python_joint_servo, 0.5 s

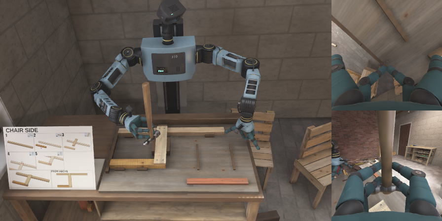R joints 58 39 -53 83 129 -22 25, 674 -74 240, 60 80 1, 80 -60 2, 16, tips 18 -16 130, 19 16 131, -19 17 131, -19 -17 130. L joints 89 55 -92 73 -90 87 -114, 549 380 59, -1 2 -100, -68 -74 0, 112, tips 19 92 115, 19 -92 115, -19 -7 130, -19 8 130. Torso joints 616. Base. Camera 1608 74 1083, -79 -6 -61, -3 100 -6
right.servo_j([1.007, 0.687, -0.930, 1.443, 2.253, -0.387, 0.441])
right.gripper.move(0.016)
right.move_thumb(0.018, -0.016, 0.130)
right.move_index(0.019, 0.016, 0.131)
right.move_middle(-0.019, 0.017, 0.131)
right.move_ring(-0.019, -0.017, 0.130)
left.servo_j([1.549, 0.956, -1.613, 1.273, -1.577, 1.523, -1.997])
left.gripper.move(0.112)
left.move_thumb(0.019, 0.092, 0.115)
left.move_index(0.019, -0.092, 0.115)
left.move_middle(-0.019, -0.007, 0.130)
left.move_ring(-0.019, 0.008, 0.130)
torso.move(0.616)
base.move(0.000, 0.000, 0.000)

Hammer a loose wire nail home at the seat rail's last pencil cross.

right.servo_j([1.008, 0.689, -0.931, 1.445, 2.253, -0.386, 0.444])
right.gripper.move(0.001)
right.move_thumb(0.019, 0.008, 0.118)
right.move_index(0.018, -0.021, 0.107)
right.move_middle(-0.020, -0.020, 0.107)
right.move_ring(-0.020, 0.020, 0.107)
left.servo_j([1.538, 0.987, -1.626, 1.318, -1.628, 1.521, -2.510])
left.move_index(0.019, -0.091, 0.115)
left.move_middle(-0.019, -0.006, 0.130)
left.move_ring(-0.019, 0.006, 0.130)
